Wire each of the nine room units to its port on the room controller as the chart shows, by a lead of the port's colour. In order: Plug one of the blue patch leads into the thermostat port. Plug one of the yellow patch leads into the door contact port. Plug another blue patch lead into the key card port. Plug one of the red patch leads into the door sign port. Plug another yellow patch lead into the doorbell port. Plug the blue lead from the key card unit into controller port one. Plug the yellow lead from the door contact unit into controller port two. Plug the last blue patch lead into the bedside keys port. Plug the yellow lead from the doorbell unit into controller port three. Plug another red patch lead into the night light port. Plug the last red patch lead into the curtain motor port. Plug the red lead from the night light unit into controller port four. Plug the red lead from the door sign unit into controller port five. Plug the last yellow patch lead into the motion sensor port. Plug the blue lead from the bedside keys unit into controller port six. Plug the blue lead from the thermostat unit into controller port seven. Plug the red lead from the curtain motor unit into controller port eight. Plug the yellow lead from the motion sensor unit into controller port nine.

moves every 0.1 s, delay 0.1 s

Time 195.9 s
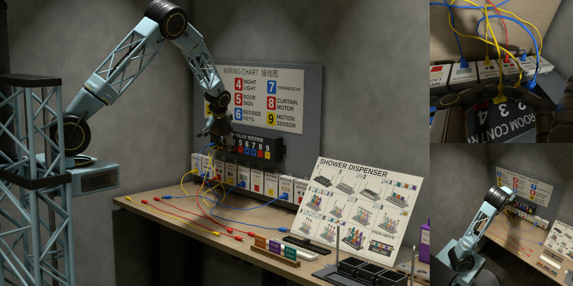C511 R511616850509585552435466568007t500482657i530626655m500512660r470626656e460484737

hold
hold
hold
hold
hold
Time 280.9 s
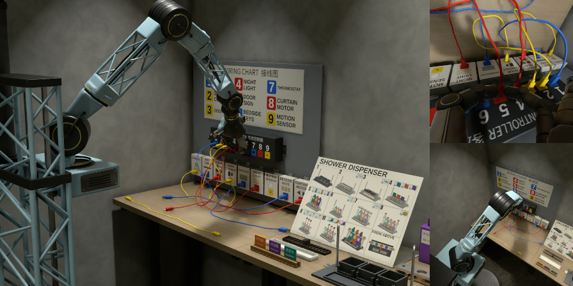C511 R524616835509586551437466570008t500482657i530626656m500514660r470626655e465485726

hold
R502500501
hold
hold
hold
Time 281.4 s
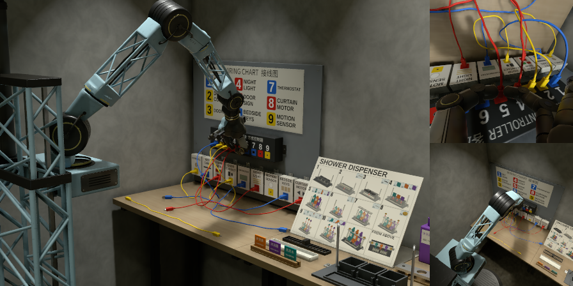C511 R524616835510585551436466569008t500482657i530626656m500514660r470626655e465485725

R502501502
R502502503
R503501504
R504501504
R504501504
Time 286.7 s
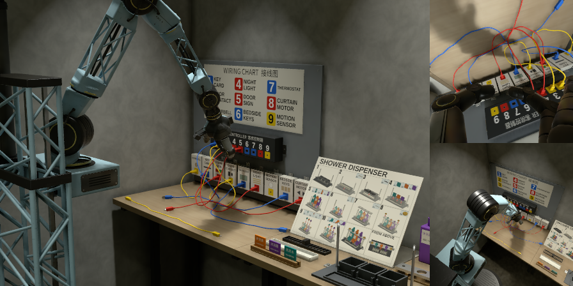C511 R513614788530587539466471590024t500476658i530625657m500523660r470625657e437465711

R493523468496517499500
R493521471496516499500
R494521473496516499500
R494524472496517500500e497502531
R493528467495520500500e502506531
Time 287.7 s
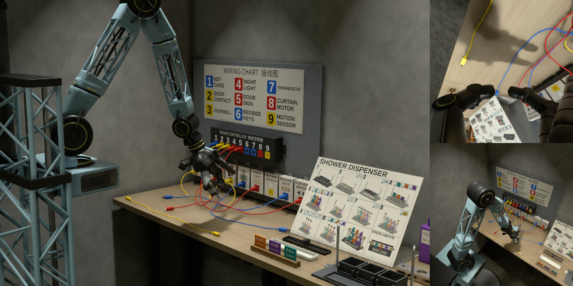C511 R506642752544590500535483592024t500476658i530625657m500523660r470625657e441471737

R492532463495522501500e521522529
R492532465496521502500e524523525
R493531469496519502500e526524520
R495528477497514501500e525524514
R497524488498508501500e521520508
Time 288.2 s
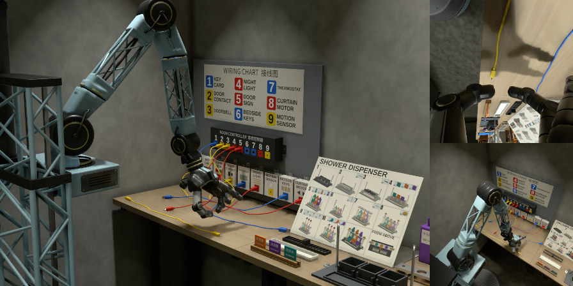C511 R502659734538590480565490575024t500476658i530625657m500523660r470625657e454483747

R498517496e516515504
R499508499
hold
hold
hold
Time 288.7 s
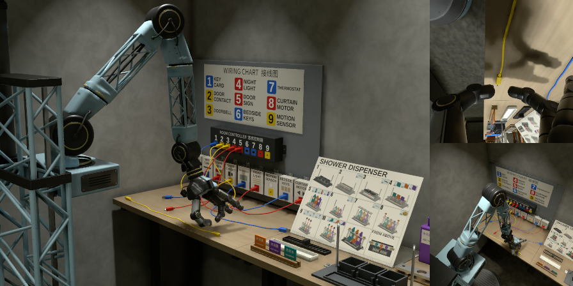C511 R502663733537590478567491573024t500476658i530625657m500523660r470625657e458486748

R502508498500501500500
R503515497
R504518497
R502516498
R501513499
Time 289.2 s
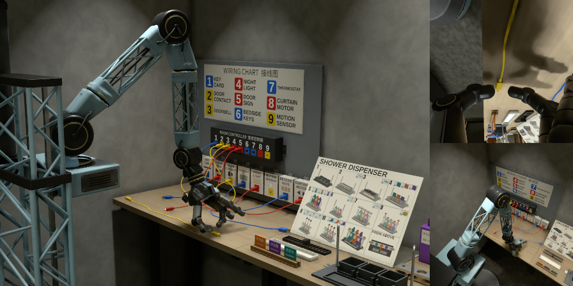C511 R503670732537590477568491573024t500476658i530625657m500523660r470625657e465492747

R500511500
R500506500
hold
hold
Rt500502501m500496500
R500501500t500504501m500495500
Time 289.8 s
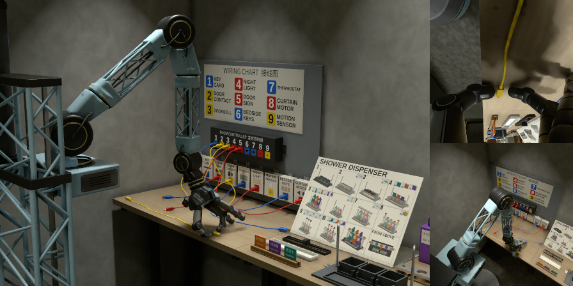C511 R503672732537590477568491573023t500476657i530625657m500522660r470625657e468495747

Rm500495500
Rt500503501m500495500
Rt500503501m500495500
Rm500495500
Rt500503500m500495500
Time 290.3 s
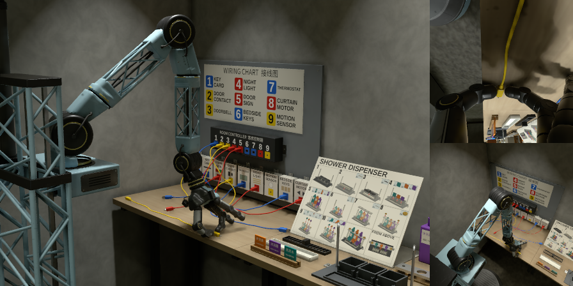C511 R503672732537590477568491573011t500481658i530625657m500515660r470625657e467495747

Rt500500499i500499501m500498498r500499501
R500502500t500501499i500494505m500496497r500493506
Ri500493506
Rt500502500i500492506m500495498r500492506
Rt500502500i500492506r500492506
Ri500492506r500492506
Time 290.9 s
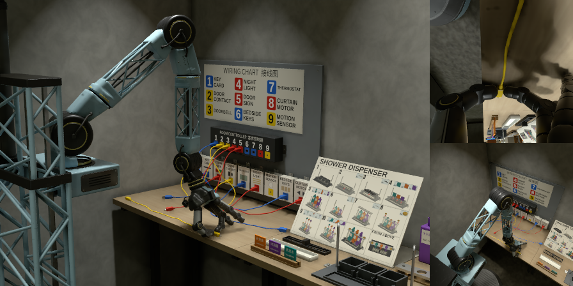C511 R503673732537590477568491573009t500481657i530619662m500513660r470616664e468495746

Ri500492506r500492505
Rr500492505
R500497500t500507497i500492506m500489494
R501488501t500513493m500480488r500497502
R507480505t500517490i500492505m500474482r500495502
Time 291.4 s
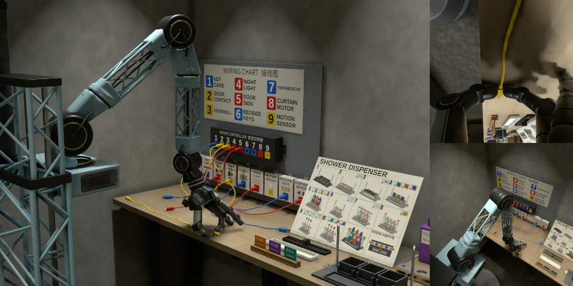C511 R503670732537590478568490573007t500482657i530611667m500512659r470605671e466493746

R517477514t500515491i500492505m500476484r500494503e472484522
R525477521500500500500t500513493i500492505m500480488r500492504e473487522
R530477527502495498500t500511494i500492505m500482490r500493504e482487505
R529479528504490496500t500510495i500494503m500485492r500494503
R521486521505488495500t500509496m500486493
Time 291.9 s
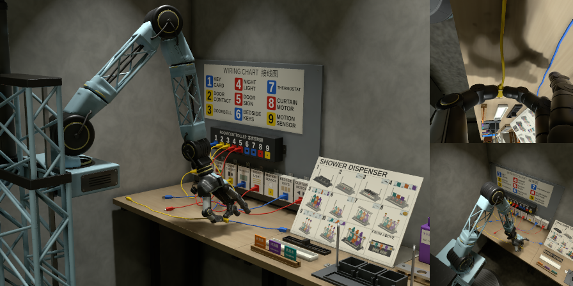C511 R516658743540590483562487577007t500482657i530600675m500512660r470595676e455485750

R512493515506488496500t500511494m500483490r500499500e511494464
R508496511507488496500t500513493i500498501m500480488e513496462
R507497510508487496500t500515491i500497501m500477485e515499460
R505499510509486496500t500516490m500475483e517501457
R504499509509486496500t500517490i500498501m500473482e517503455
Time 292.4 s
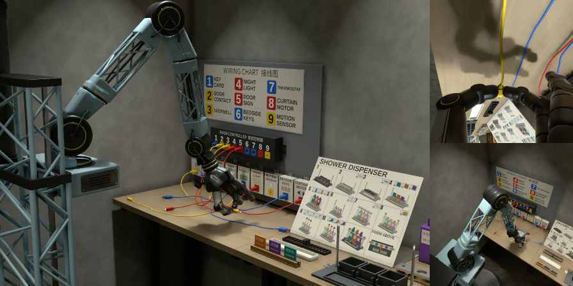C511 R521656751548587503542473587006t500482657i530596676m500512660r470594676e461484733

R504500511509484497500e517506456
R506500514509482498500i500499500e516507458
R507500517508480498500t500517489e516510457
R508500521507478499500e517513453
R510501524505477500500e518515453
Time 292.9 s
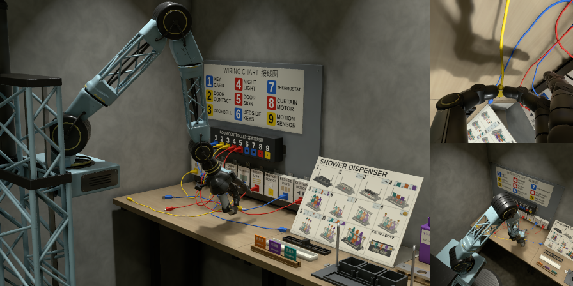C511 R524656758547584527515462591006t500483657i530594676m500512660r470594676e469487713

R512500526502476501500
R512500529500476500500
R513500531497476499500
R514501532495476499500
R515500533494477498500
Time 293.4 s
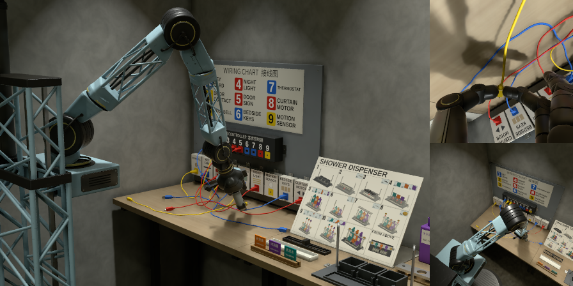C511 R530656774532585542474465590006t500483657i530594676m500512660r470594676e476495702

R515500532493478497500
R514500533493478496500
R514500532494480496500
R514500528495483496500
R514500524496486496500
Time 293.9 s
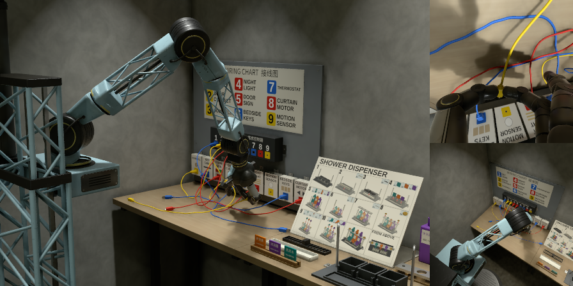C511 R537656790520589541439478577006t500483657i530594676m500512660r470594676e483504704

R513500520498491498500
R510499513
R505499505500499499500t500516490m500475484
Rt500513493i500497501m500480488r500497501
Rt500510495i500495502m500485492r500495502
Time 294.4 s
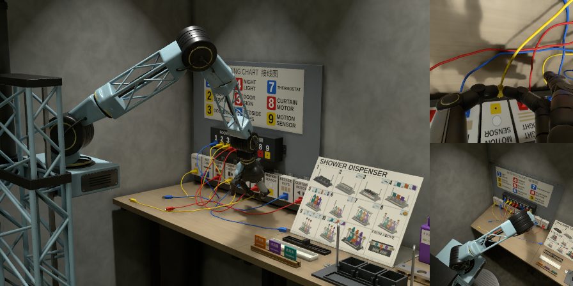C511 R542656798518590541430483570006t500483657i530594676m500512660r470594676e486508705

Rt500508496i500497501m500488494r500497501
Ri500501500r500501500
Ri500504499r500504499
Ri500515493m500487493r500515493
Ri500517491r500517491
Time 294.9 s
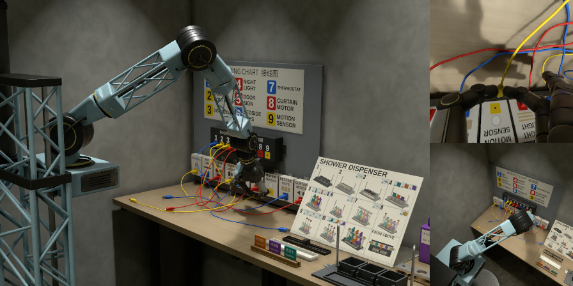C511 R542656798519589541430483570007t500482658i530594676m500512660r470594677e486508706

Ri500517490r500517490
Ri500516489r500516489
Ri500515488r500515488
Ri500512490r500512490
hold
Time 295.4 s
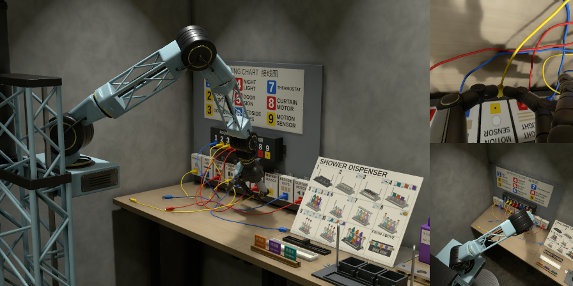C511 R542656798519589541430483570007t500482658i530620660m500512660r470620660e486508706

hold
hold
R506500505
R512500509500501500500
R515500512
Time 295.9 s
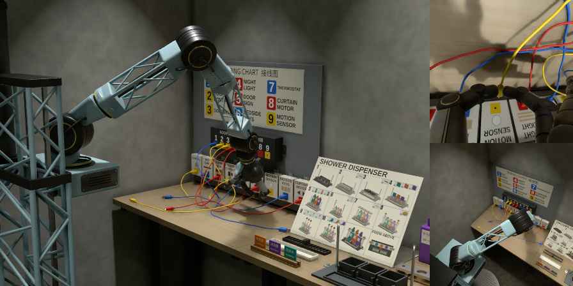C511 R544656799519589541430483570007t500482658i530625656m500512660r470625656e487509706

R516499513500501500500
R517498512500502499500
R516499511
R511500509
R508500506501500500500
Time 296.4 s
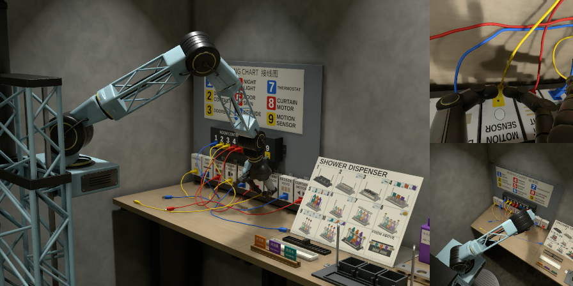C511 R553656805520589540432483571007t500482658i530625656m500512660r470625656e490514710

R504500504502501499500
R502500503502502498500
R501499503499502500500
R503498502497500502500
R504499502499498501500
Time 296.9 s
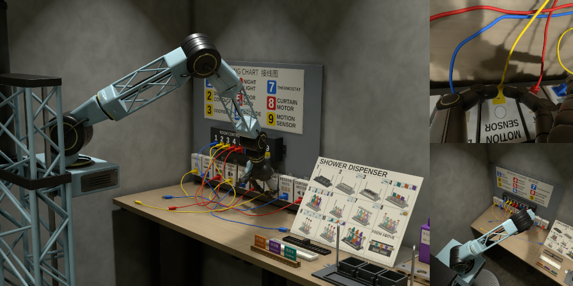C511 R554656807521589540434483573007t500482658i530625656m500512660r470625656e490514712

R503501501501497499500
R503501502
R502500502500500500500
R502500502500501500500
hold
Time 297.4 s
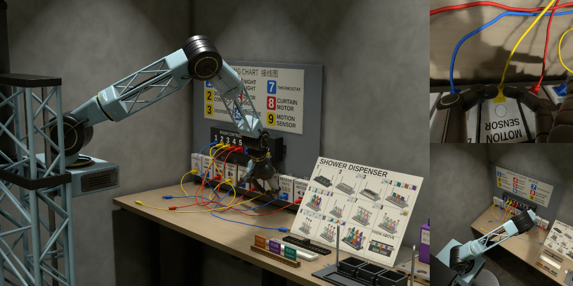C511 R555656807520589541432483571007t500482658i530625656m500512660r470625656e491515711

hold
hold
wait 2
R501501502
R502501502
R503501503
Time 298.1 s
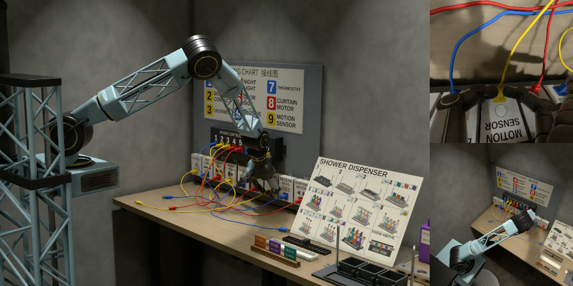C511 R555656807520589541432483571007t500482658i530625656m500512660r470625656e491515711

R503501504
R503501504
R504502505
R505501505
R505501505
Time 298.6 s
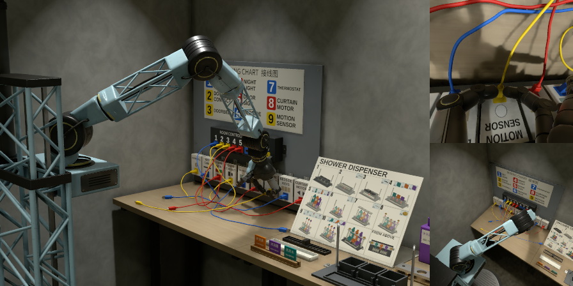C511 R555656808520589541432483571007t500482657i530625656m500512660r470625656e491516711

R506501506
R506502506i500501499r500499501
R506502506r500496505
R505501506r500495505
R505501506
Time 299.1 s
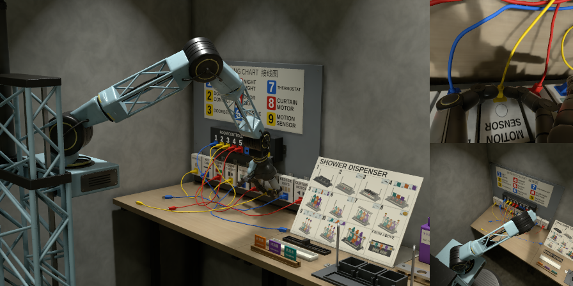C511 R556656808520589541431483570007t500482657i530626655m500513659r470625656e492517710

hold
R504501505r500497503
R503500504
R502500503
R502500503
R502500503
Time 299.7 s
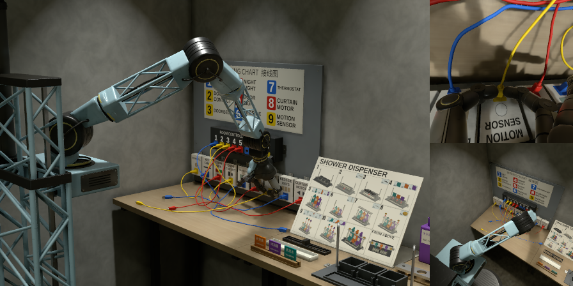C511 R556656808520589542431483570007t500482657i530626655m500513660r470625657e491517710

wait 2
Rt500504498m500493497r500502498
Rt500500499m500499500r500501500
Rt500499500m500501500r500499500
Rr500499500
Rt500499500r500498502
Rt500499500m500501500r500500501
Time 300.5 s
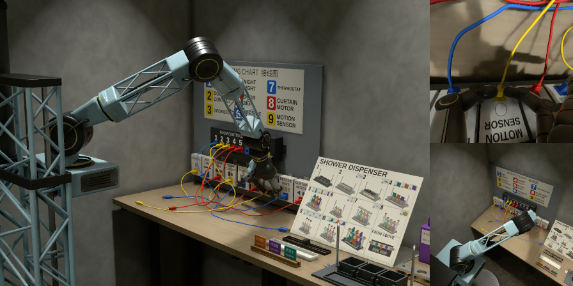C511 R556656808520589541430483570010t500481657i530626655m500514660r470625656e492517710

Rt500495500m500505500r500499502
Rt500492501i500499501m500509500r500498502
Rt500494501r500499501
Rt500498500m500504500r500498502
Rt500501500i500499501
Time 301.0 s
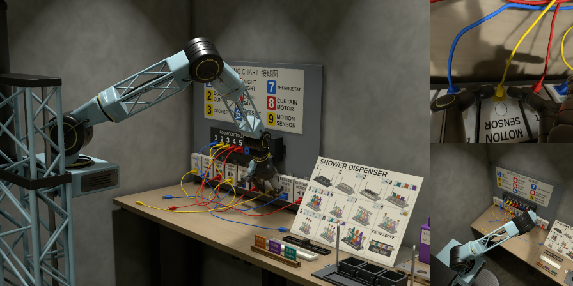C511 R556656808520589542430483569025t500475658i530625656m500523660r470625657e492518710

Rm500499500
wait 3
R500500501r500498501
hold
Rr500497502
Rr500496503
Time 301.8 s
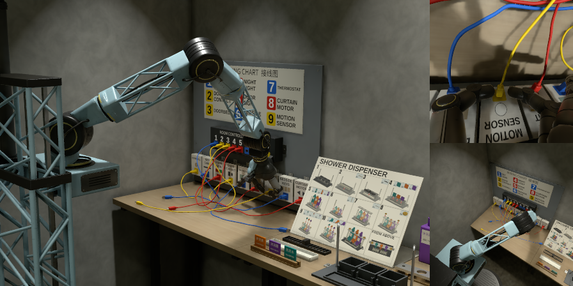C511 R556656809520589542430483569023t500475658i530625657m500522660r470623658e492517709

Rr500496503
hold
R499498498r500503496
R495492492r500503496
R487484485498506502500r500504494
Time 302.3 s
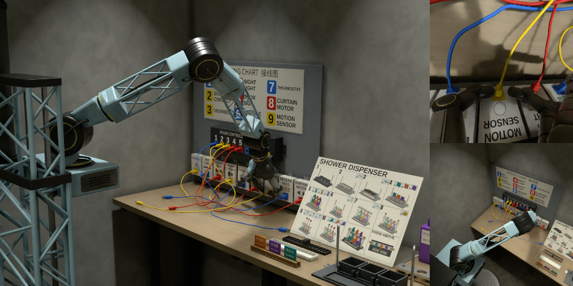C511 R555655808520589542431483570023t500475658i530625657m500522660r470621660e490515709

R476476480498511503500r500503496
R471473479497516503500r500503497
R469474481496520504500r500503498
R470476482496523505500r500503498
R470477482496523506500r500505496
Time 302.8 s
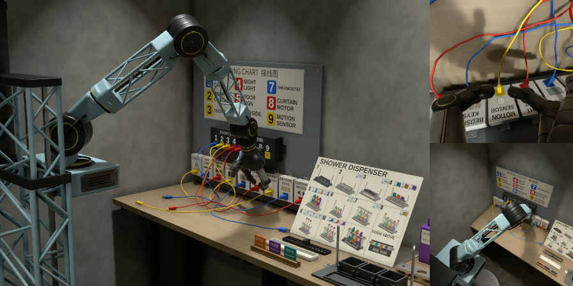C511 R542643798525591533452482586023t500475658i530625657m500522660r470621661e472491719

R470477482496523506500r500503497
R470477482497523506500
R470477483498523506500
R470478483498523506500
R470480485498524506500
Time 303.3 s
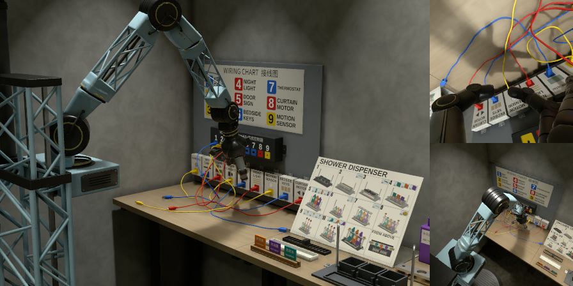C511 R527630788526595519494482598023t500475658i530625657m500522660r470624657e450474728

R470482488499524505500
R472485491499523505500
R473487494499523504500
R474491498499524503500
R474493501500524503500
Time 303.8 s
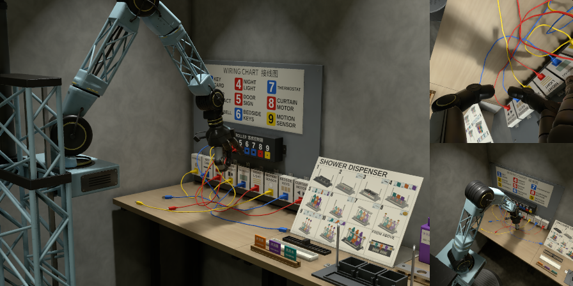C511 R512622783525597508538483591023t500475658i530625657m500522660r470625657e433466735

R475496504499523502500
R476498506499523501500
R476500510499523501500
R477501511499524501500
R478504513498524500500
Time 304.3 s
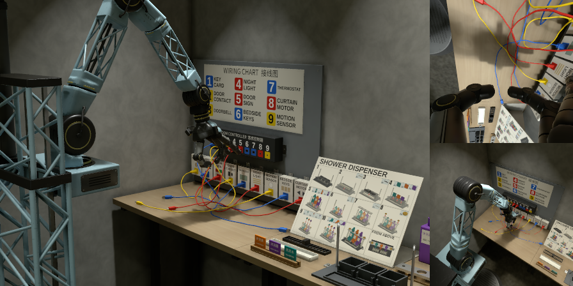C511 R498620786523597498573484566023t500475658i530625657m500522660r470625657e422464745

R478506516498523500500
R479507519498523500500
R480509519497523500500
R480511522497523500500
R480512524497523500500
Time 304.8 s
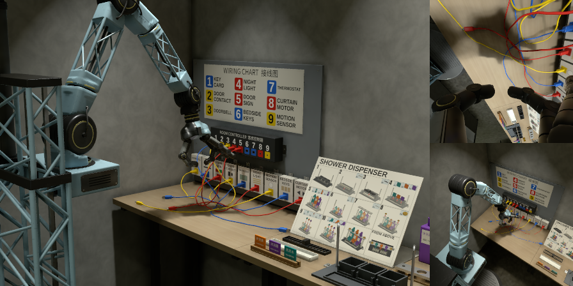C511 R487624795519597485595486528023t500475658i530625657m500522660r470625657e416469760

R482513525497523500500
R482515526497523500500
R482517528496523500500
R482517529496523501500
R483518530497523502500
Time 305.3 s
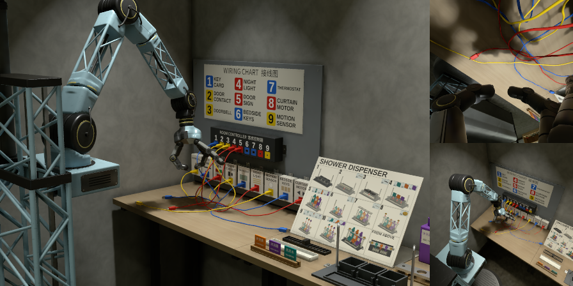C511 R477632808510596473598486486023t500475658i530625657m500522660r470625657e415479778

R483518530497523502500
R482519530497523502500
R482519531497523502500
R483519530497523503500
R483518530498523504500
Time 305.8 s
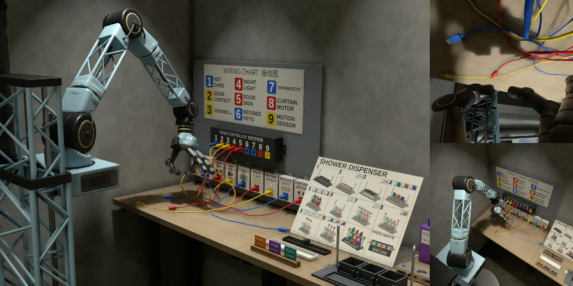C511 R467642825493594466583487446023t500475658i530625657m500522660r470625657e416493794

R483519530499523504500
R484518530499523503500
R484518530499523503500
R483518530499523504500
R485519528500522504500
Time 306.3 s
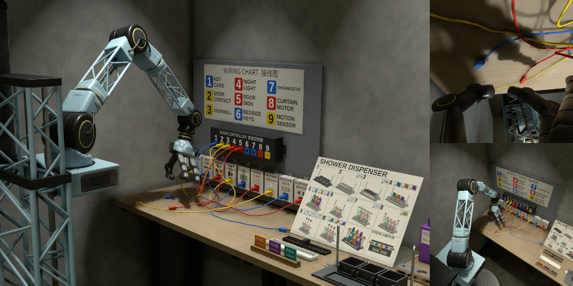C511 R457652841474592470554488417023t500475658i530625657m500522660r470625657e420507804

R487519525500519503500
R490519518501514503500
R494519509501508502500
R498515503
R500507501501501500500
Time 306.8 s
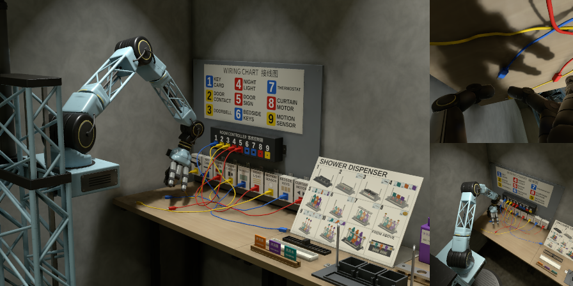C511 R451662851462590478531490406023t500475658i530625657m500522660r470625657e424516809

hold
R501499499
hold
hold
R495493495500502500500
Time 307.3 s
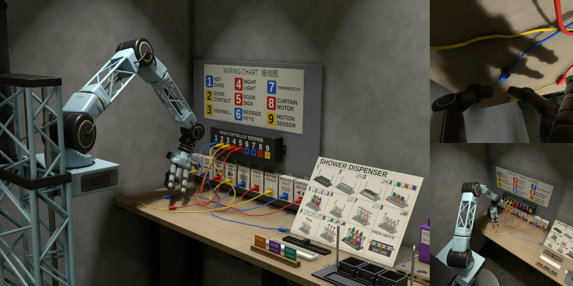C511 R451663851462590478531490405023t500475658i530625657m500522660r470625657e424516808

R488486488500504500500
R479475480500506500500
R473468473500509500500
R470463470500513500500
R474468472500516500500
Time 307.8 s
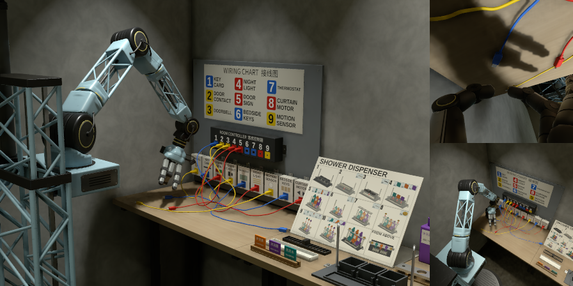C511 R442652842460590484519491402023t500475658i530625657m500522660r470625657e417498798

R498494492499518501500
R524523514499517501500
R536538525499514501500
R533536523500511500500
R525526517500507500500
